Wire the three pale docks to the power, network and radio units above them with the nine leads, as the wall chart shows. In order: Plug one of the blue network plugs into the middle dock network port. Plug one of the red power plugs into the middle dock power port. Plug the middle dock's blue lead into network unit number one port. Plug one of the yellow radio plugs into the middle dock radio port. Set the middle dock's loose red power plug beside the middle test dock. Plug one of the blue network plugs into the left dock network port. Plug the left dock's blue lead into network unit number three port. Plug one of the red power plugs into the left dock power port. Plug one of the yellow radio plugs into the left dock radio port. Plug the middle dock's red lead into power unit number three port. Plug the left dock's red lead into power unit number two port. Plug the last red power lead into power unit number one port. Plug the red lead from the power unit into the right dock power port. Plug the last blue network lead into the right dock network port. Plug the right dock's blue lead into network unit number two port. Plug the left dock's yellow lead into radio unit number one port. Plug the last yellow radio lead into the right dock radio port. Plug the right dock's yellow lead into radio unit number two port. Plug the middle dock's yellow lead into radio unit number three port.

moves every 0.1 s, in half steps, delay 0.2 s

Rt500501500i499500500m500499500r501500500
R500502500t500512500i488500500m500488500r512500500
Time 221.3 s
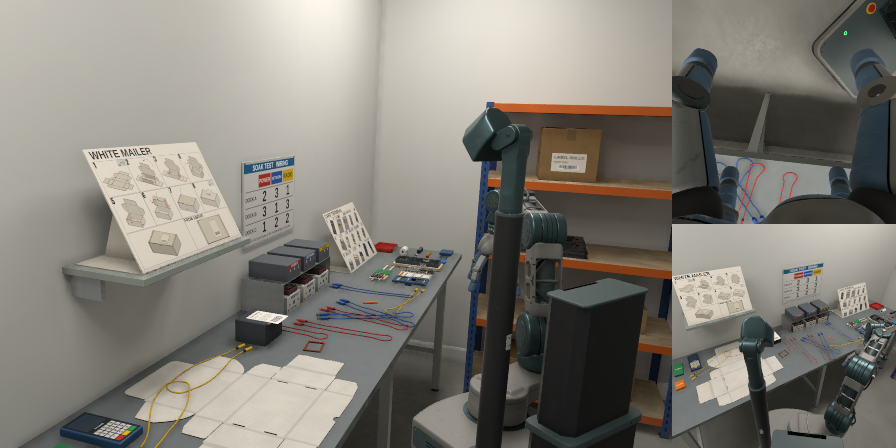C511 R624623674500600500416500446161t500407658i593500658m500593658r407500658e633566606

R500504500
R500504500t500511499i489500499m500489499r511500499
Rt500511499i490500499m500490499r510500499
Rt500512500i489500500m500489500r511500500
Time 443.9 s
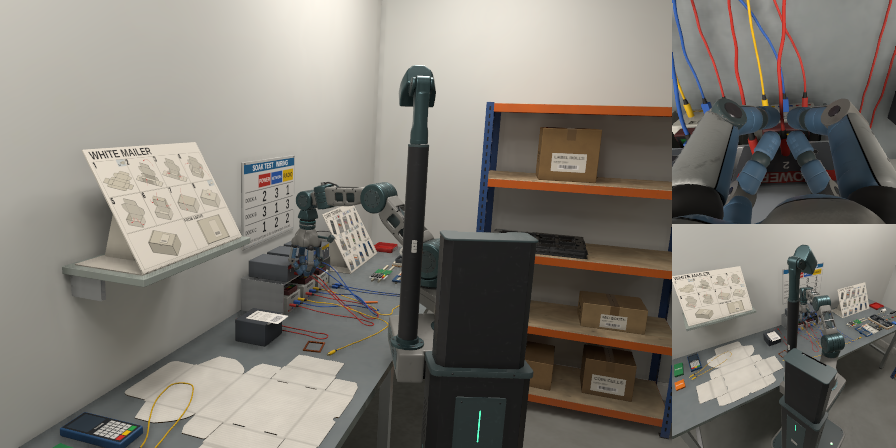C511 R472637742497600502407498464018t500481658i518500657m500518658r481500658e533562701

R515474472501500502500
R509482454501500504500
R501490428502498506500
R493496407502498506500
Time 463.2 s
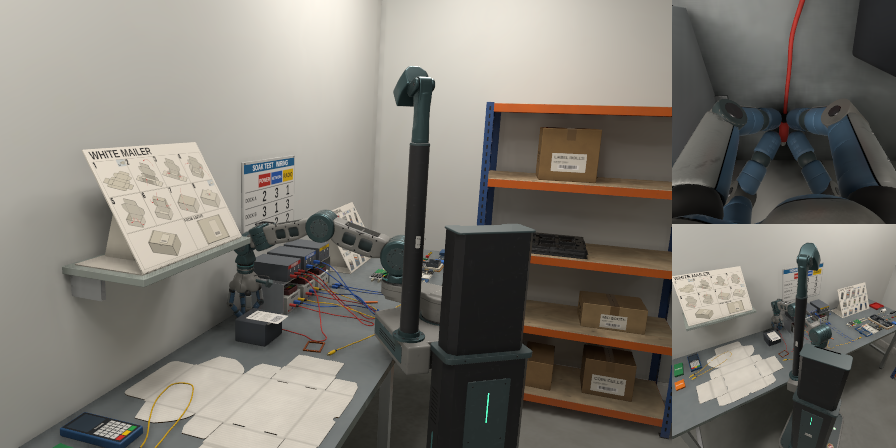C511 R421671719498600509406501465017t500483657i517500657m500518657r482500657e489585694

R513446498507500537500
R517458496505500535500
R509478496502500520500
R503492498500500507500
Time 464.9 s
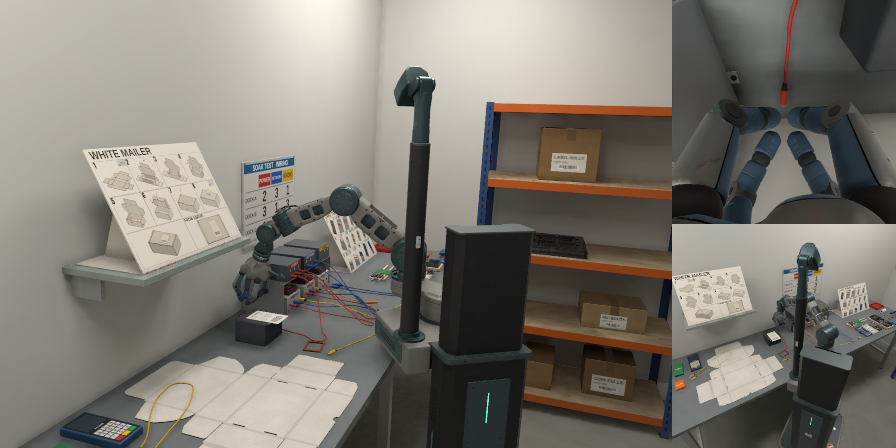C511 R423658718471595513409478464018t500482658i518500658m500519657r482500657e505565696

R508542497491504480500
R504532499495504489500
R503526500498502497500
R502522499
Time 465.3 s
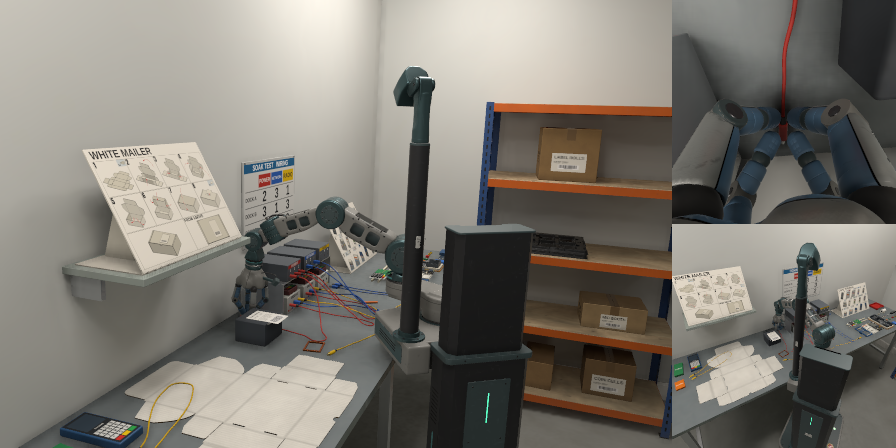C511 R425668717491599505405493470018t500482658i518500658m500519657r482500657e496576697

R501514502
Rt500499500
hold
hold
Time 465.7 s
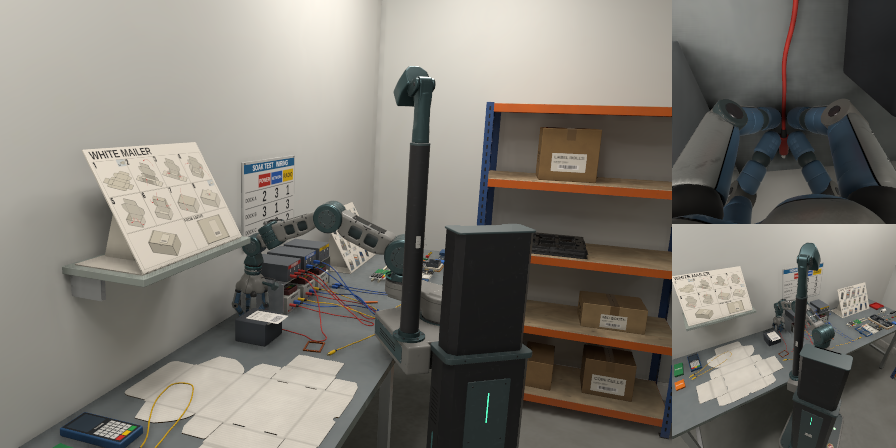C511 R425672717492600504405494471017t500482657i518500657m500519657r482500657e494578698

R500500500i501500500
R500496500t500504500i496500500m500496500r504500500
hold
Rt500505500i495500500m500496500r504500500
Rt500505500i495500500m500496500r504500500
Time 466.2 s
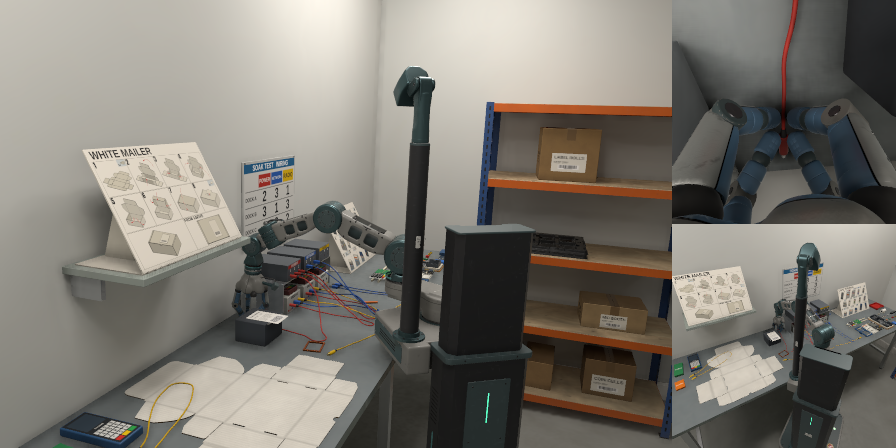C511 R425672717493600504405494471017t500483657i518500657m500518657r482500657e494578698

Rt500505500i495500500m500496500r504500500
Rt500505500i495500500m500496500r504500500
Rt500506500i494500500m500495500r505500500
Rt500507499i493500499m500495500r506500500
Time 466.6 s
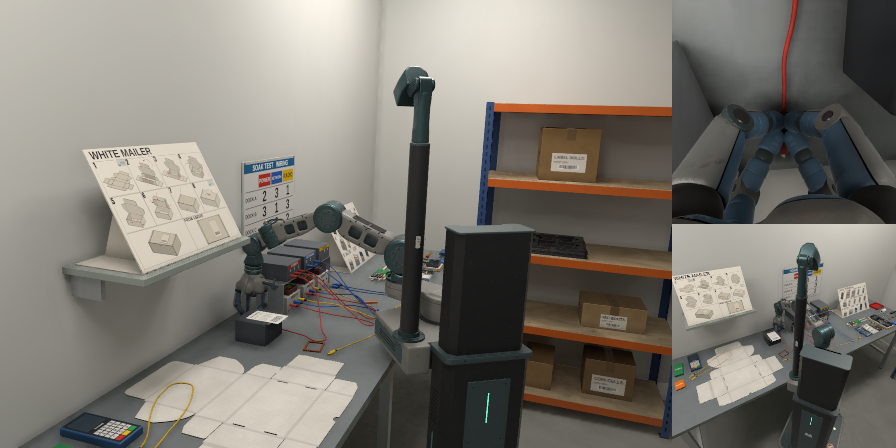C511 R425672717492600504405494471006t500488658i512500658m500513657r487500657e494578698

Rt500508498i492500498m500494499r507500499
R500500500t500509498i490500498m500492499r508500499
Rm500492498r509500498
Rm500491498r510500498
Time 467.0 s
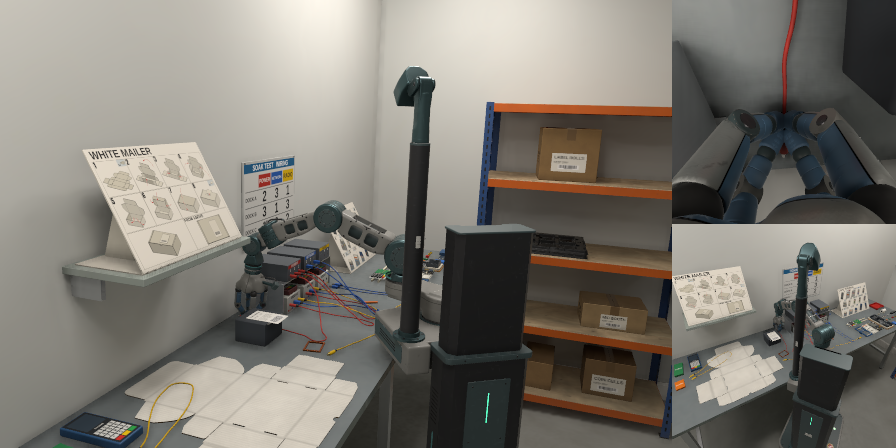C511 R425672717492600504405494471003t500490660i511500660m500511659r489500659e494578697

Rt500522487i471500481m500473483r528500482
Rt500536474i452500460m500455462r546500461
Rt500545461i442500438m500446441r556500439
Rr555500441
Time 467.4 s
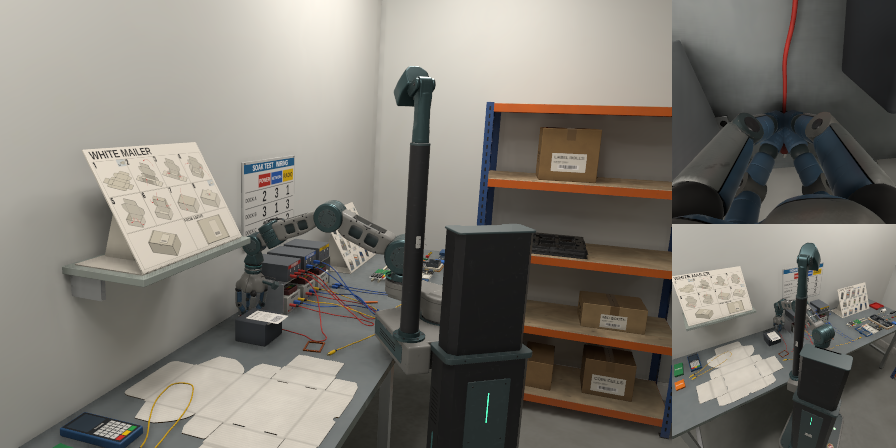C511 R425671717492600504405494471000t500491661i510500661m500509660r490500661e495578697

Rt500543463i444500439m500447442r554500441
hold
hold
R501486502
R503472500
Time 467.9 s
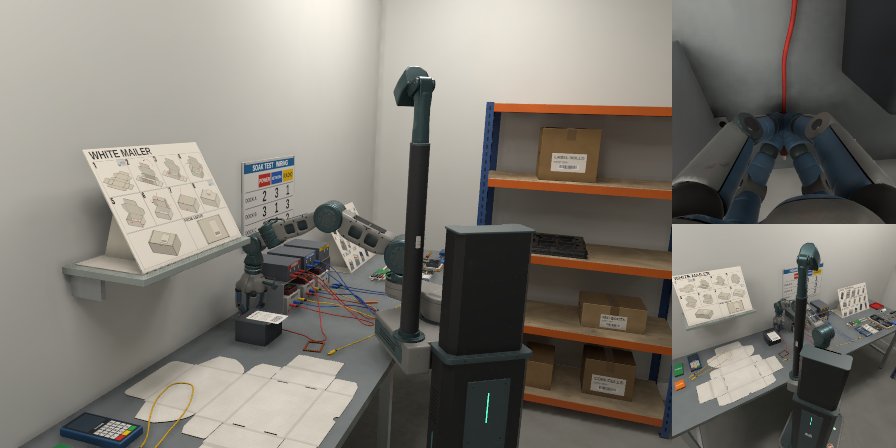C511 R425672717492600504405494471000t500492660i509500661m500508660r492500660e494578697

R504464499
R503468498
R500480497
hold
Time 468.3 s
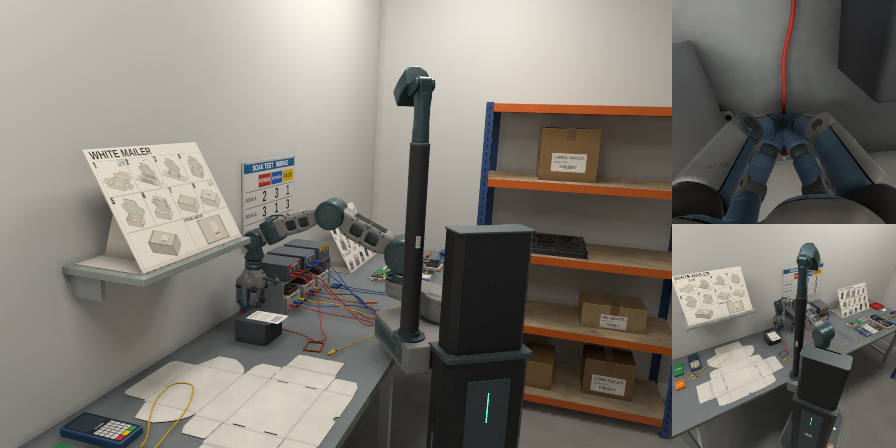C511 R426667717492600504405494471000t500492660i509500661m500508660r492500660e496575697

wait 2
R500498500
hold
Re493488490
R500500500e487482485
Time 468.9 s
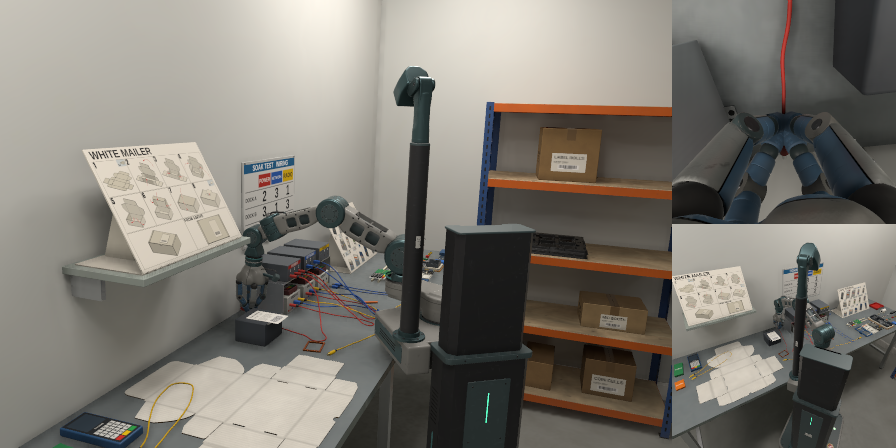C511 R426665717492600504405494471000t500492660i509500661m500508660r492500660e496574697

Re486484480
Re488486479
Re489490481
Re489494481
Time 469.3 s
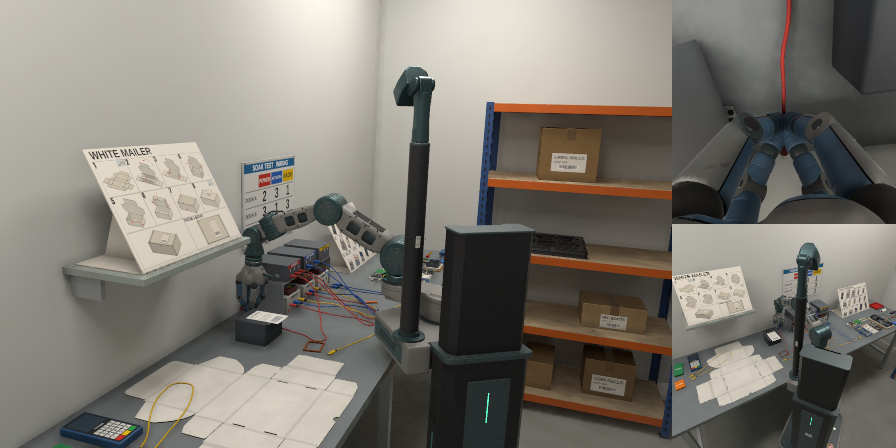C511 R426664717492600504405494471000t500492660i509500661m500508660r492500660e494571694

Re491496480
Re491500477
R503488500
R507466500502498499500
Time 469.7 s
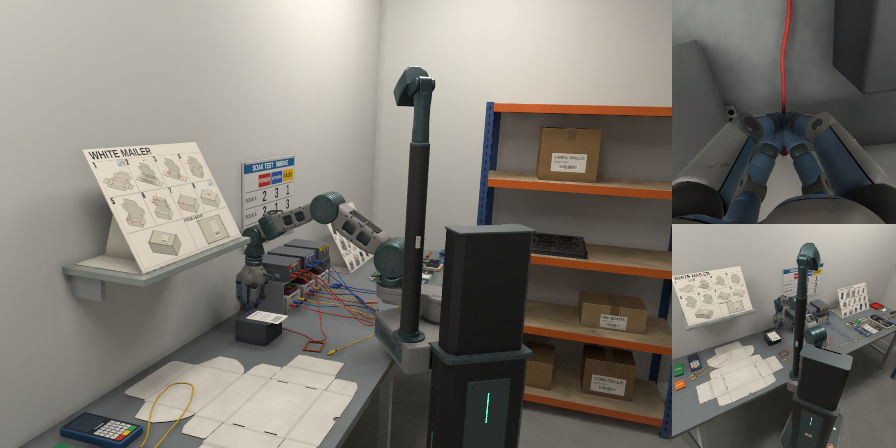C511 R426665717492600504405494471000t500492660i509500661m500508660r492500660e492570690

R512440499500496500500
R515416497500494500500
R518402495500494500500e532454482
R523396494500494500500e535454480
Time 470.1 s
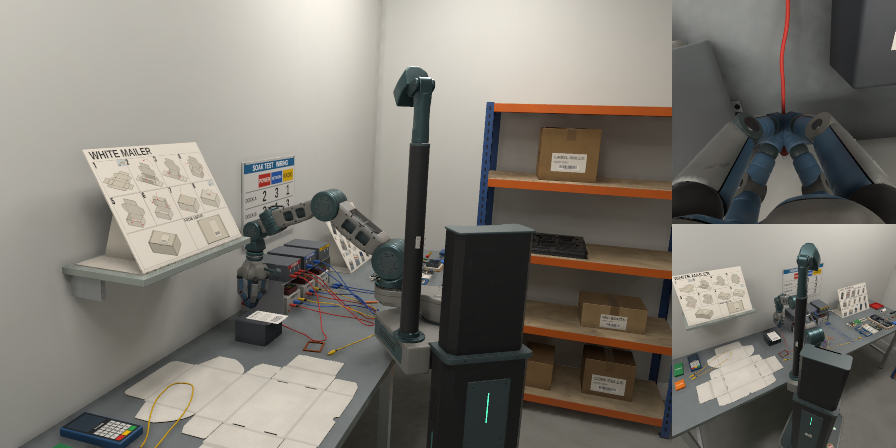C511 R427658717492600504405494469000t500492660i509500661m500508660r492500660e494566688

R533394491500494500500
R544398489501496502500
R558406486502498503500
R571414482503500505500
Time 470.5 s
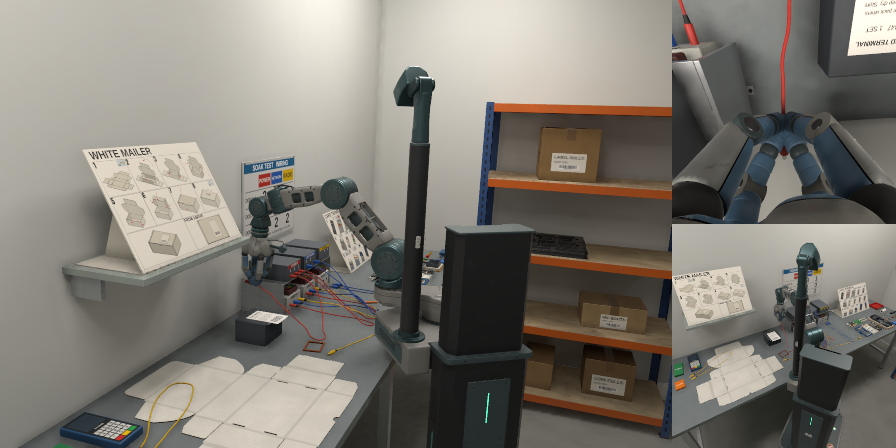C511 R432636715491600504407493465000t500492660i509500661m500508660r492500660e502555684

R578420479502500506500
R583424478502502506500
R584426480503502505500
R584426480503502505500
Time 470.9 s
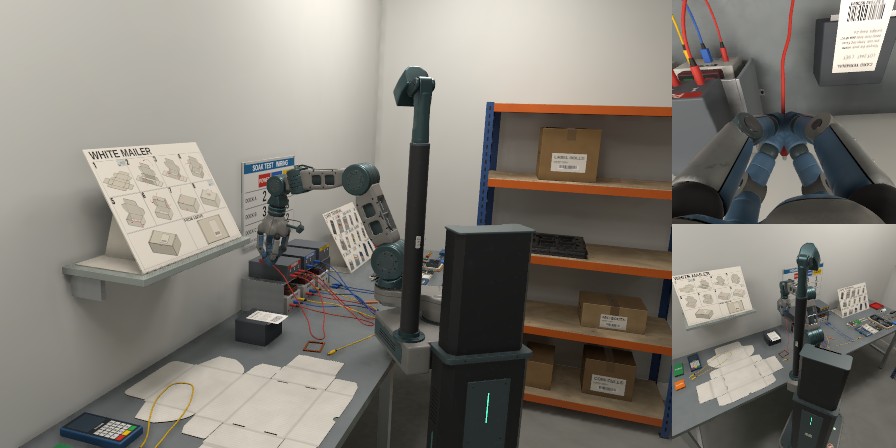C511 R446617711486599506407489464000t500492660i509500661m500508659r492500660e520543677

R587428480502502506500e591486455
R589430484502504506500
R590434485503504505500
R595438492503504508500
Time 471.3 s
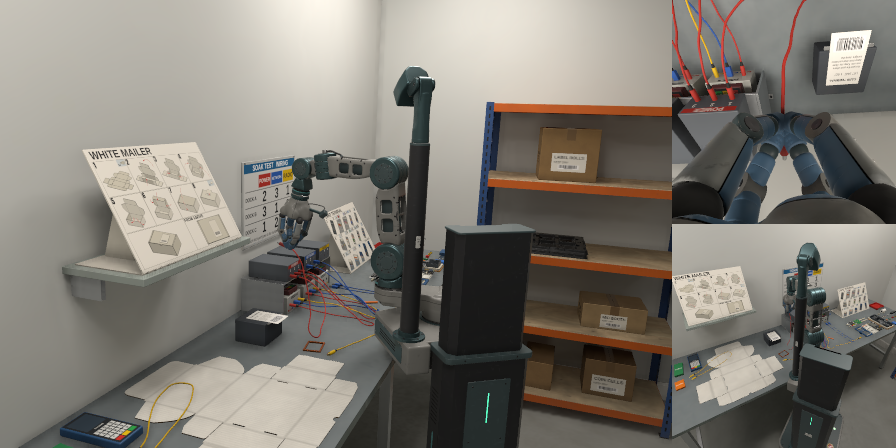C511 R464602707481598509408485465000t500492660i509500661m500508659r492500660e540538668

R598444500503506508500
R602448506502506506500
R603454511503508505500
R606462518503508505500
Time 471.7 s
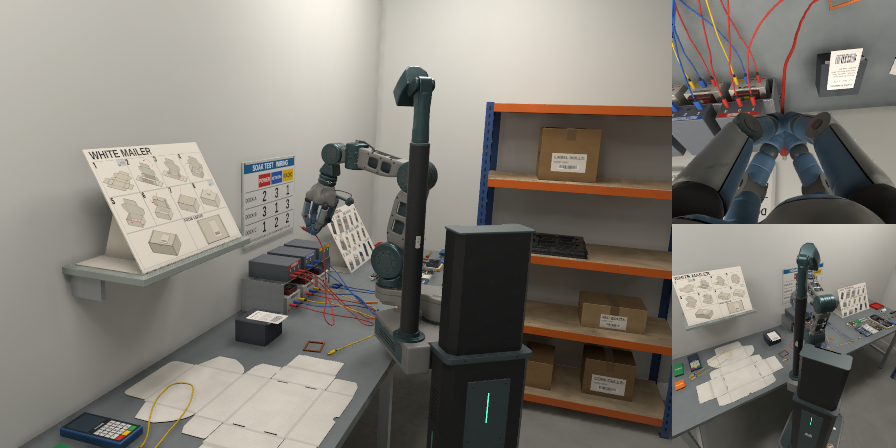C511 R483589705474596513408480467000t500492660i509500661m500508659r492500660e560540660

R606464518502508506500
R608466521502510506500
R606468525502510506500
R602472531503508505500
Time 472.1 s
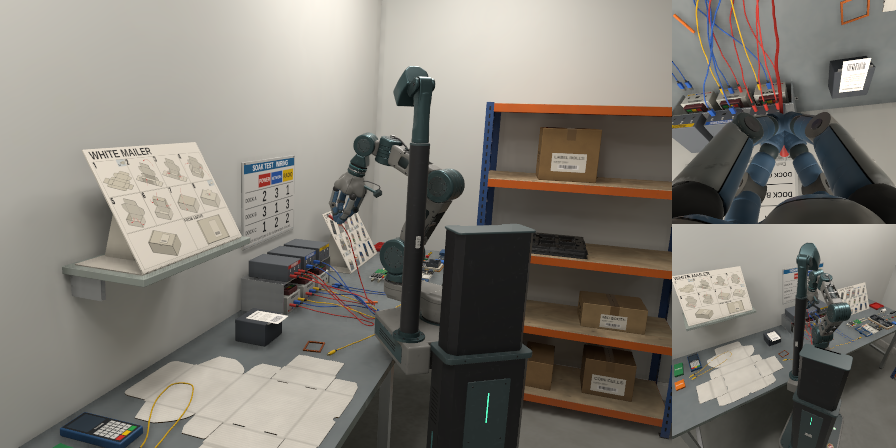C511 R505580708471594518407476472000t500492660i509500661m500508659r492500660e581546664

R593484549503508505500
R581500570502508503500
R557518584500506500500
R533532595498504497500
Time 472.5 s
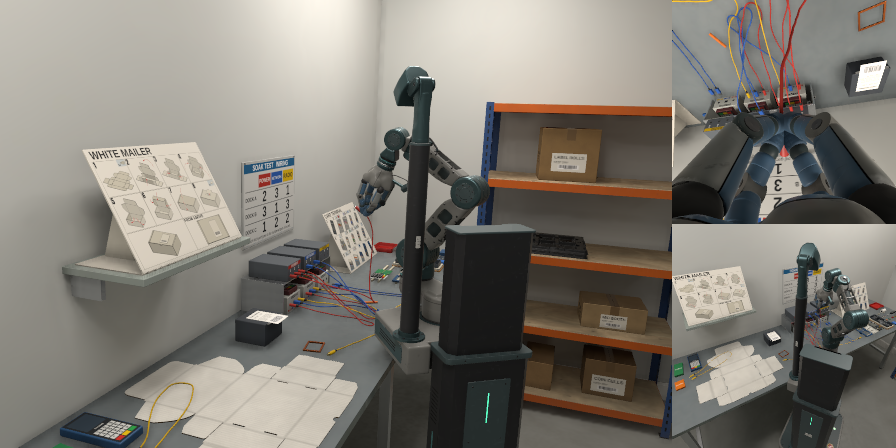C511 R526574716467592522407472477000t500492660i509500661m500508659r492500660e601551670

R513542598499502496500e512444548
R500550600499500496500
R490556597497500495500
R484562595497498495500
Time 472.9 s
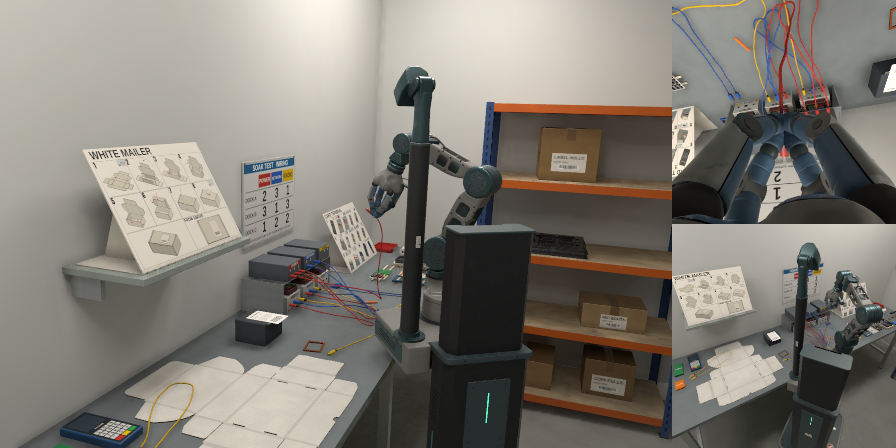C511 R535580734469593522406473480000t500492660i509500661m500508659r492500660e610542680

R480568593497496495500
R478570587495496493500
R474574582496496491500
R469580578496494491500
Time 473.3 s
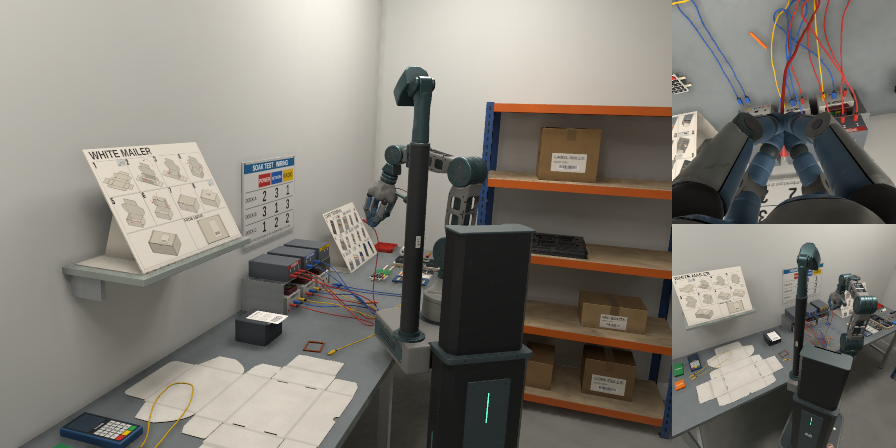C511 R532593754473595518405477479000t500492660i509500661m500508659r492500660e599538691

R466582573496492491500
R465584571496492491500
R464584570496492491500
R462584568495490489500
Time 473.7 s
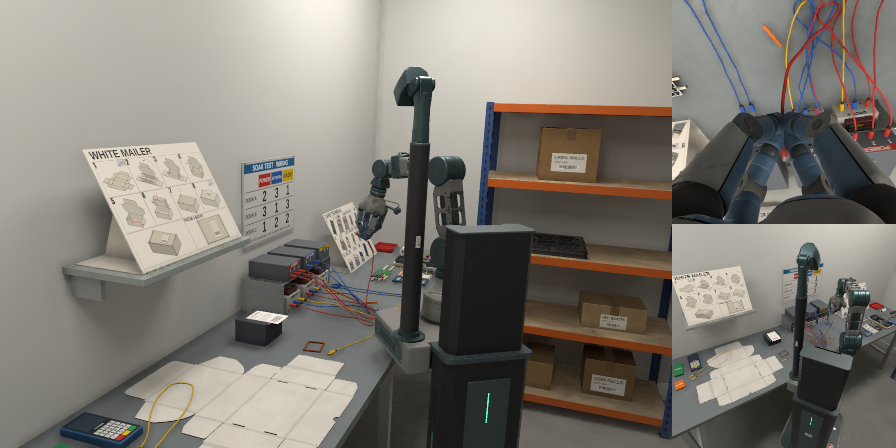C511 R527610770479597512405483475000t500492660i509500661m500508659r492500660e585539707

R463584565495490489500
R461586562497492490500
R460582555499494491500
R460576543498494494500
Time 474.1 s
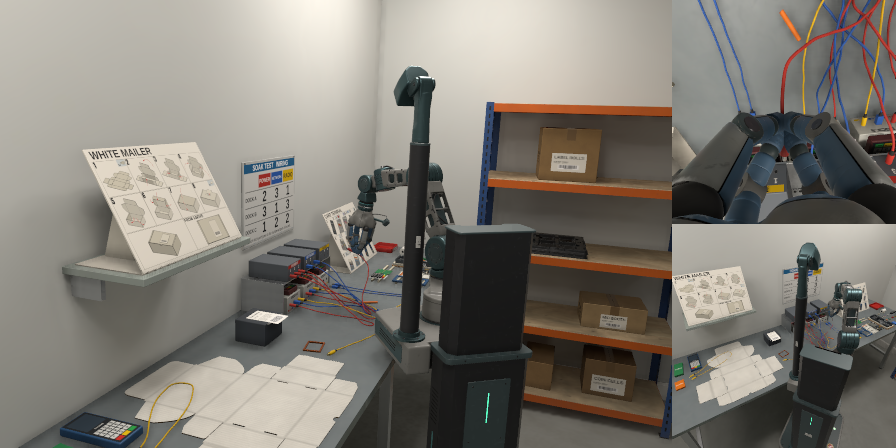C511 R519627784486599506406489469000t500492660i509500661m500508659r492500660e570548724

R458572534499494496500
R458570527499494496500
R457568526499494496500
R456568524500496497500
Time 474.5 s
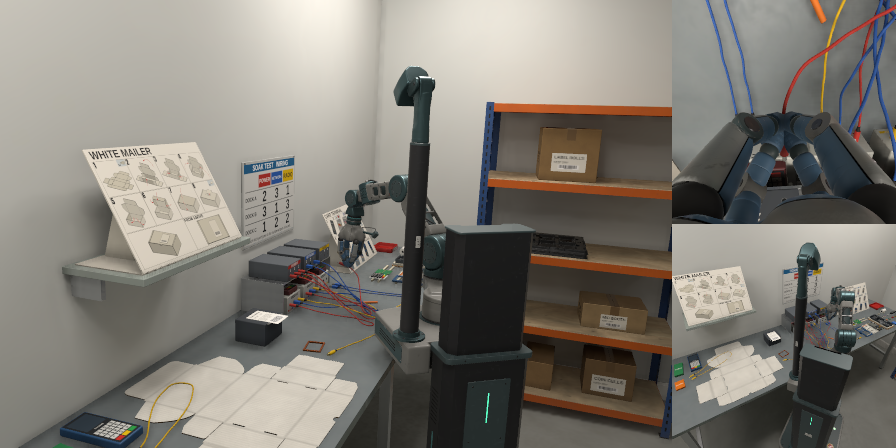C511 R511644794492600503407493465000t500492660i509500661m500508659r492500660e558559736

R458564520500496497500
R467554516
R472542512
R475534510
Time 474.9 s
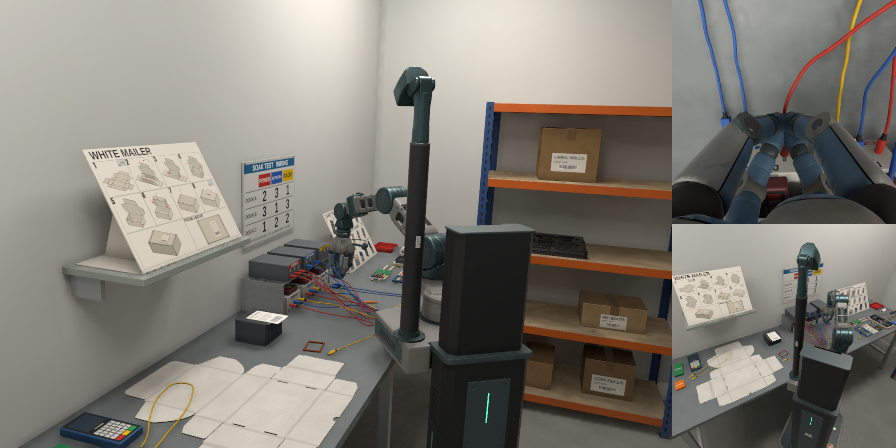C511 R503658799495600501408496462000t500492660i509500661m500508659r492500660e547571743

R480524507
R490512503
R498502501
hold
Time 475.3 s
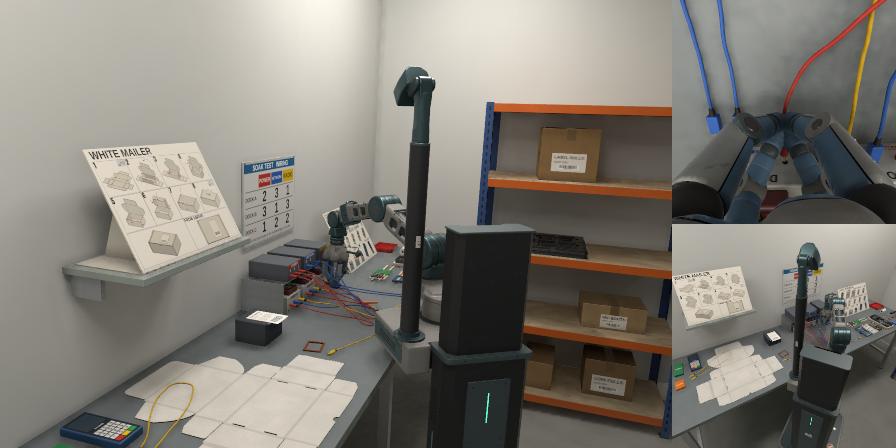C511 R498665801495600501408496461000t500492660i509500661m500508659r492500660e542579745

hold
hold
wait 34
R498504501
R494506502502498499500
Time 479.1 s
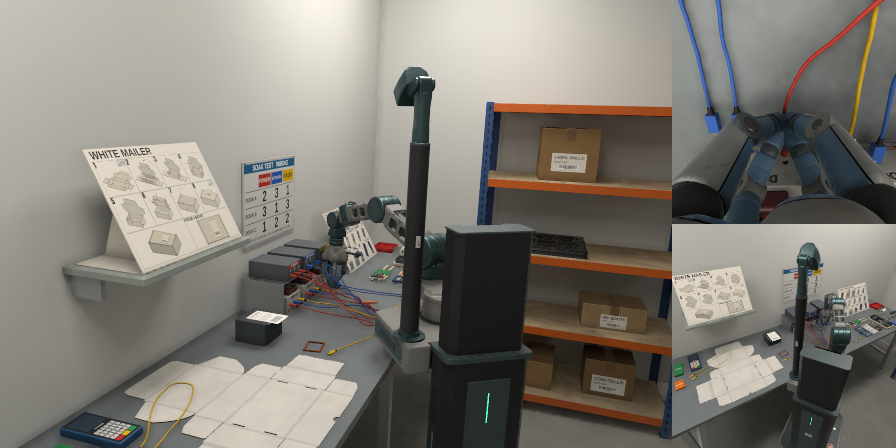C511 R497666801495600502408496461000t500492660i509500661m500508659r492500660e542579745

R492506503
R491502501
R494498502
R495496503500500503500
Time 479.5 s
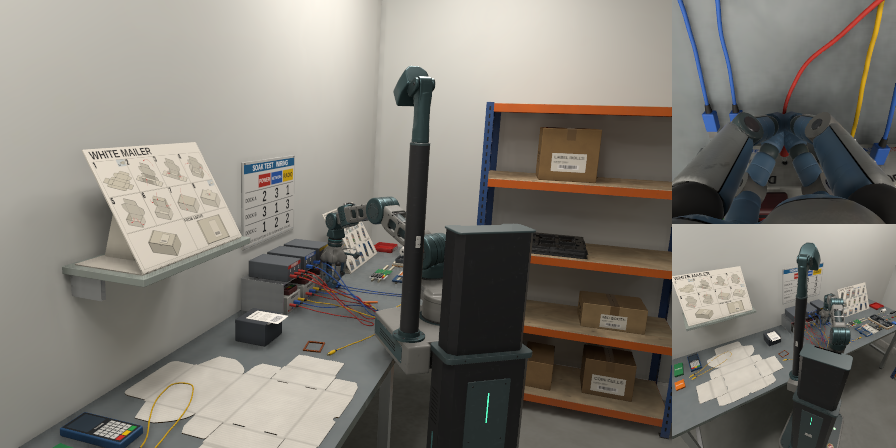C511 R496667802495600502408497460000t500492660i509500661m500508659r492500660e541580745

R497496502
R497494502502500503500
R496494501
hold
